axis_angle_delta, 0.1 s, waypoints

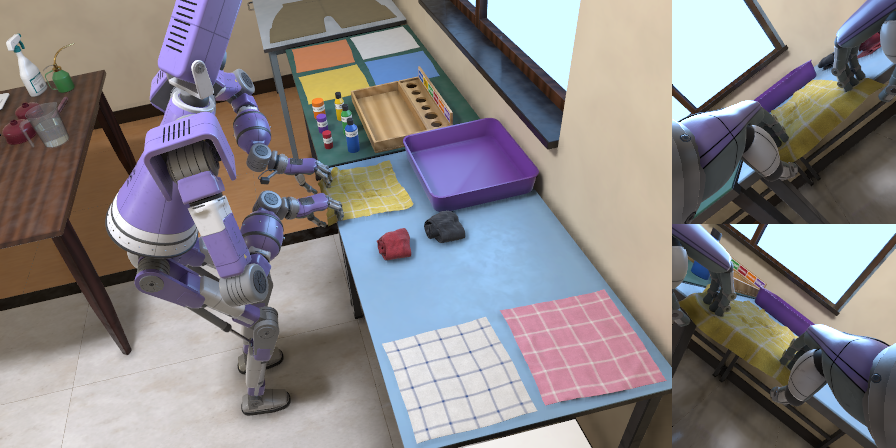R 370 -19 764, 41 7 -91, 90 16 41, 36, tips 15 22 124, 21 72 125, 3 73 126, -13 72 122. L 370 141 764, 41 -7 -91, -90 16 -41, 36, tips 15 -22 125, 21 -72 125, 5 -73 126, -13 -73 121. Base. Camera 278 -1318 1876, 6 75 -66, 97 -20 -13

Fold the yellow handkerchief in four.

right position: 0.0 0.0 -0.2; rotation: 0.08 -1.00 0.02 0.6; gripper: 3.6; thumb: 0.0 0.0 0.0; index: 0.0 0.1 0.0; middle: 0.1 -0.2 -0.1; ring: 0.0 0.1 0.0
left position: 0.2 0.2 -0.2; rotation: 0.28 0.96 -0.04 1.0; gripper: 3.9; thumb: 0.0 0.3 0.0; index: 0.0 -0.3 0.0; middle: -0.1 0.1 0.0; ring: 0.0 -0.1 0.0
base: 0.0 0.0 0.0
